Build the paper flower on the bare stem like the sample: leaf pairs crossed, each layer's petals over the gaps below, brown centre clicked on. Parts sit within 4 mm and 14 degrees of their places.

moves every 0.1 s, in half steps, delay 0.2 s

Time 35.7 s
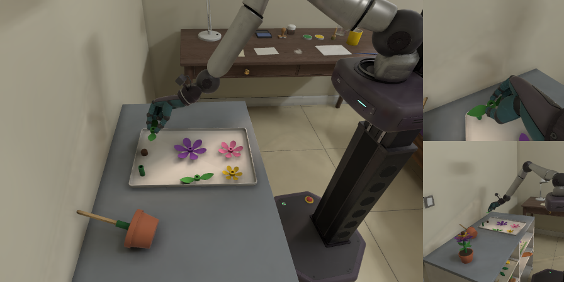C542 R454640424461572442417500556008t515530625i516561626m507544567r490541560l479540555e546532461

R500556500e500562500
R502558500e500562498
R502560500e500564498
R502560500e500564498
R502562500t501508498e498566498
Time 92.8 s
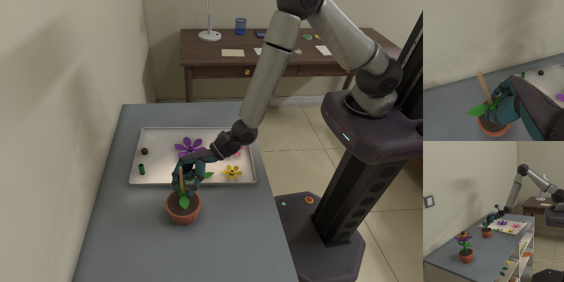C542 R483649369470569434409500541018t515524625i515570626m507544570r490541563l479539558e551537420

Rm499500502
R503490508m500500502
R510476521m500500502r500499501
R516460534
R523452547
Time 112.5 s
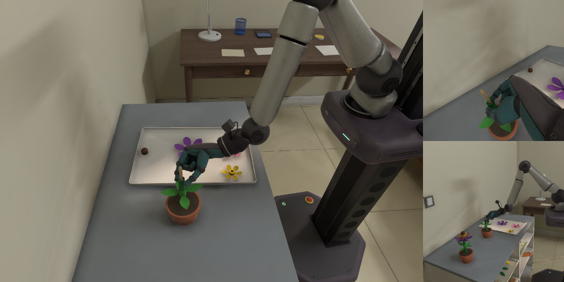C542 R483638369453558433421505561009t515529624i515562626m507544568r490541561l478540555e557530415

Ri500501500m500500502r500500502l501499503
Rm500500504r500500502l500500502
Rr500500502
Ri500499500r500500502l500500501
hold
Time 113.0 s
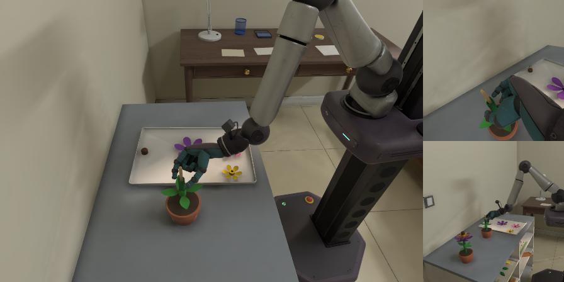C542 R483638369453558433421505561021t515522624i515572625m507543571r490541564l479539559e557530415

hold
R511490516t500501500i500497499
R522482531t500503500i501495499m500500498r500500498l500500498
R530476543t500501500i500498500m499500500r500499500l501500500
R531476549t500502500i500497500m500500499r500500498l500500499
R528490564500506500500t500499500i500502500m500500502r500500501l500500501
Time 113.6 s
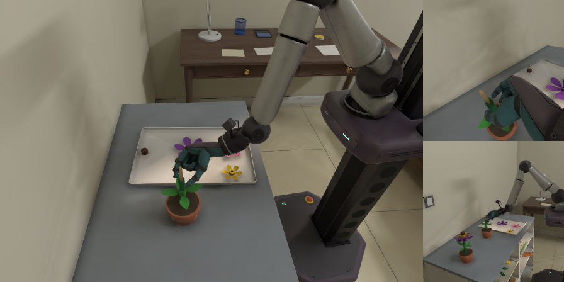C542 R484637370453558433421505561018t515523624i515570625m507543573r490541565l479539559e557529416

R525506581500512500500t500503500i500497500m500501500r499500500l500500499
R523524597500526502500t500499500i500501500m500500501r500500502l500500501
R521536606499536504500t500503500i500496500m500500499r499500500l501500500
R518540602499544504500t499499500i499501500m500500501r500500501l500500501
R516542593501548504500
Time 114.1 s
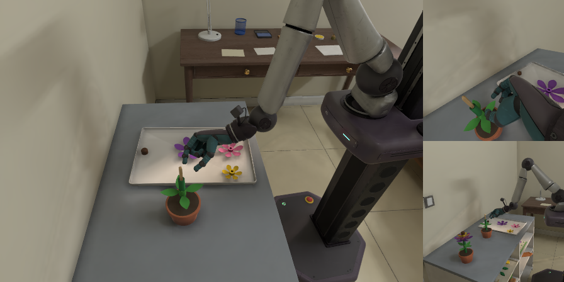C542 R489636383449558436424504565016t516525624i515568625m506544573r490540565l479539559e560526421

R512538581502550502500
R511536571504552499500i500501500
R510534565505552495500
R507532562505550493500
R507532560506550491500
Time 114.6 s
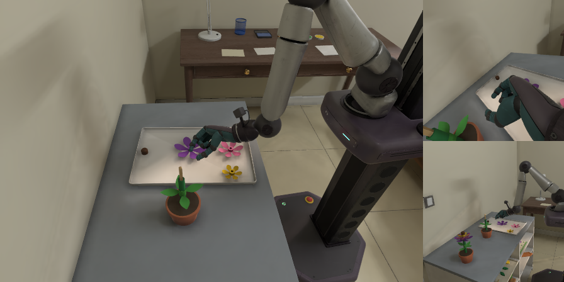C542 R491644401431557455447503585017t515524624i515569625m506544574r490540566l478539560e555532420

R507532560508548486500
R505534560507548483500
R505536560506546479500
R504538566504546477500
R505542572504544475500
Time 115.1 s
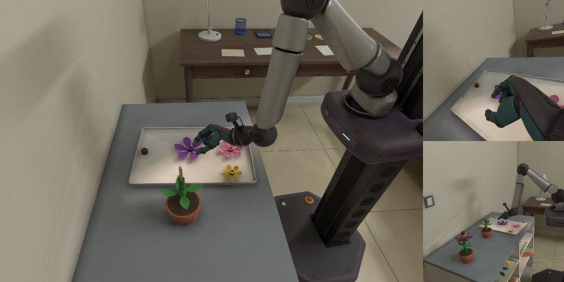C542 R491650414425563481477502597017t515524624i515569625m506544574r490540566l478539560e552536416

R504548582501542473500
R506552588501538473500
R504548581500530480500
R506540568500522486500
R504526544
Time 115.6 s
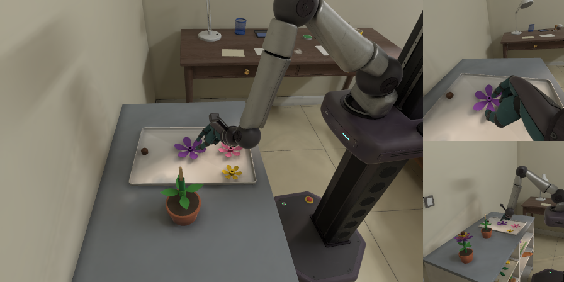C542 R492659429434575504506500600017t515524624i515569625m506544574r490540566l478539560e548540419

hold
hold
R503500504500502500500
hold
hold
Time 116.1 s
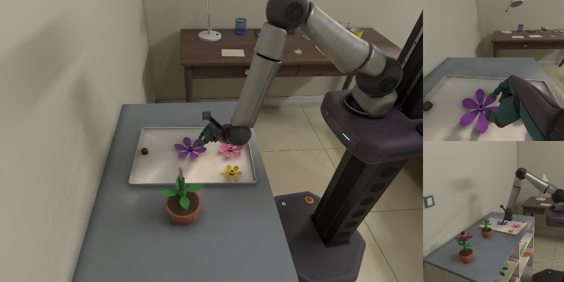C542 R493665438439579510516500599017t515524624i515569625m506544574r490540566l478539560e546544422

R492510501
R482520503
R472532505
R467538506
R467540506
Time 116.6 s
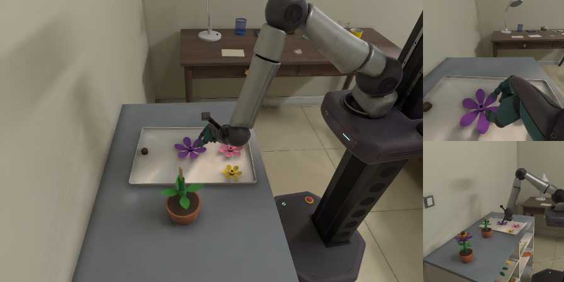C542 R492666438439579510516500599017t515524624i515569625m506544574r490540566l478539560e545545422

R468538506
R477530506
R483522505
hold
hold
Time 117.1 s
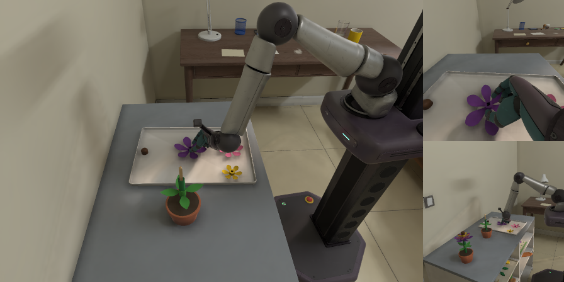C542 R485674439439579510516500599017t515524624i515569625m506544574r490540566l478539560e541553422

hold
hold
Rt500504500i500496500
hold
Ri500496500
Rt500503500i500496500
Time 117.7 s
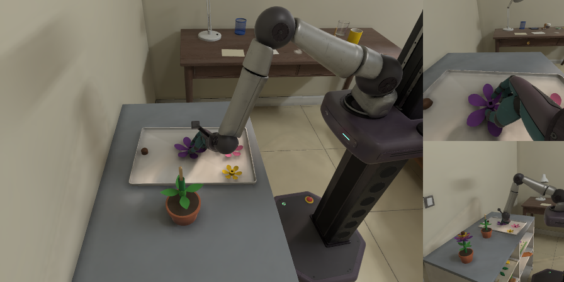C542 R484675439439579510516500599015t515526624i515568625m506544574r490540566l478539560e541555422

Rt500503500i500496500
Ri500496500
Rt500503500i500495500
Rt500501500i500497499
Rt501504499i501496498m500500497r500500497l501500498
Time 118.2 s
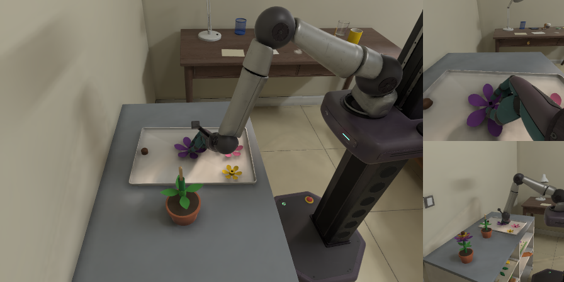C542 R484675439439579510516500599009t515530624i515563626m506544574r490540566l478539560e541555422

hold
Rt501507499i501495499m500500497r500500497l501500497
Rt500506499m500500497r500500497l500500497
Rm500500497
Rm500500497r500501498l500501498
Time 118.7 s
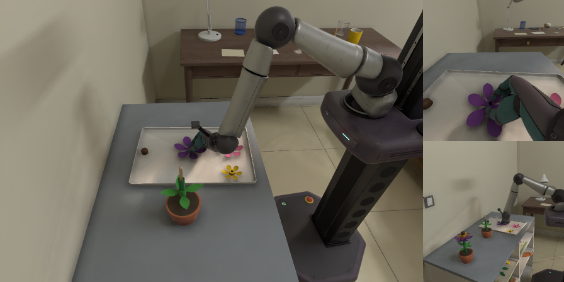C542 R484675439439579510516500599008t515530624i516562625m507544571r490540563l479539557e541555422

hold
R500496500
R502480498
R502458489
R504428475
R507404458500502500500
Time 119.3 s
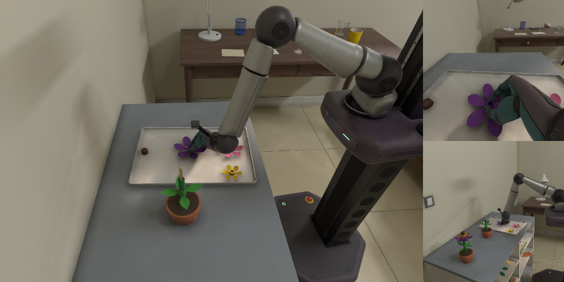C542 R484674439439579510516500599008t515531624i516562625m507544568r490541561l479540555e541554422

R508386442
R509378427500504500500
R508378417500504500500
R508380409500506500500
R508384405500506500500
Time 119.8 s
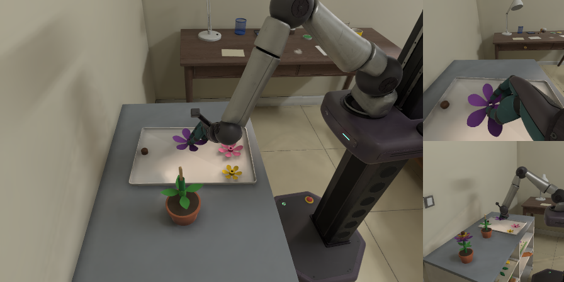C542 R485655429439579511518500598008t515531624i516562625m507544568r490541561l479540555e548541421

R507388399500508500500
R506394395500508500500
R502400388498510500500
R501408382498510500500
R501414378500510500500
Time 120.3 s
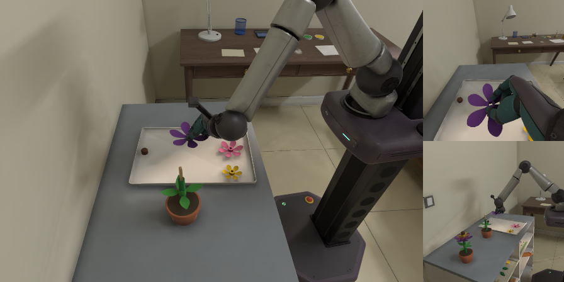C542 R486633411440579514522500598008t515531624i516562625m507544568r490541561l479540555e556530415

R498426372500508500500
R495440367500506500500
R492462365
R489480370500504500500
R491498392
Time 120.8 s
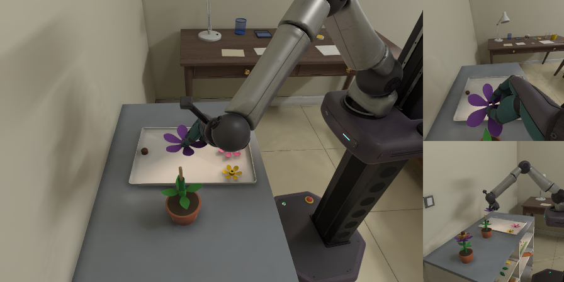C542 R485618386441579517528500596008t515531624i516562626m507544568r490541561l479540555e559530406

R494506418
R498508452498502500500
hold
hold
R500500500
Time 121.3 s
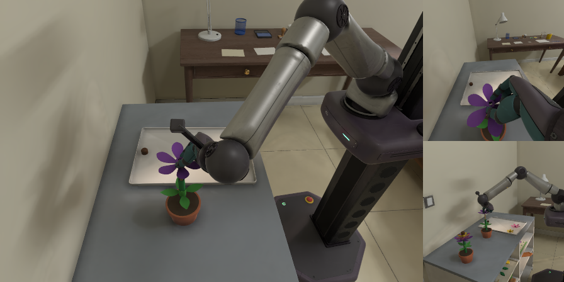C542 R483618368441579518530500596008t515531624i516562625m507544568r490541561l479540555e556539394

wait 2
R502504502
R503510504500502502500
R503518504
R503528504
R502550502
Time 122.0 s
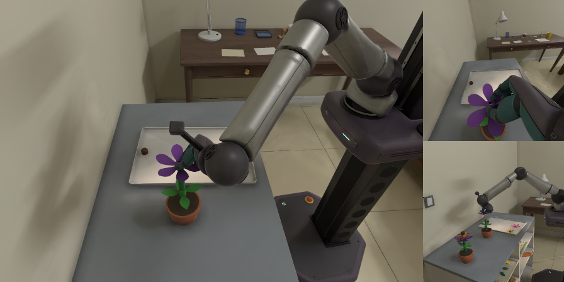C542 R483619367441579518530501595008t515531624i516562625m507544568r490541561l479540555e556541393

R502570502
R502568502t501505499m500500499r500501499
R502550502498500500500
R502528502
hold
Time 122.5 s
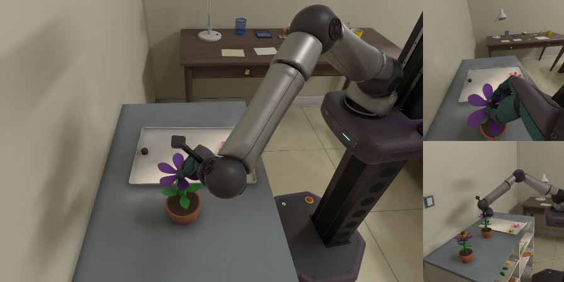C542 R483629367441578519531500595008t515531624i516562626m507544568r490541561l479540555e553546391

hold
hold
hold
Rt501504499i500496499
Rt500501500i500499500
Rt500499500i500501500
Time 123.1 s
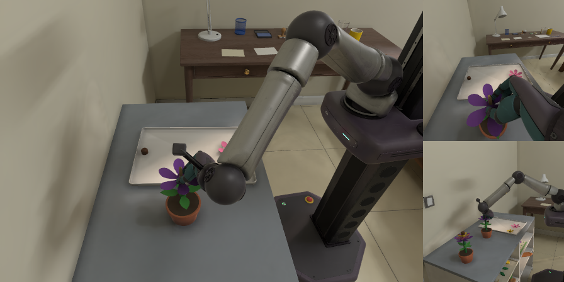C542 R483632367441579518531501595008t515531624i516562626m507544567r490542560l479540555e552547391

Rt500497500i500503500
Rt500495500i500505500
Rt500494500i500506500m500500502r500500502l500500502
Rt500496500r500498503
Rr500498504l500500503
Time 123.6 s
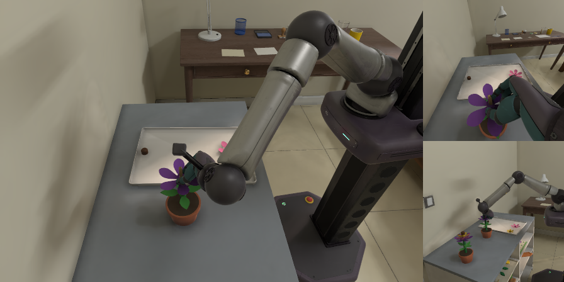C542 R483632367441579518531501595012t515528625i516565626m507544567r490542560l479540555e552547391

Rm500500502
Rm500500505r500500502l500500502
Rr500500502
Rm500500502
R502494502m499500502l500499501
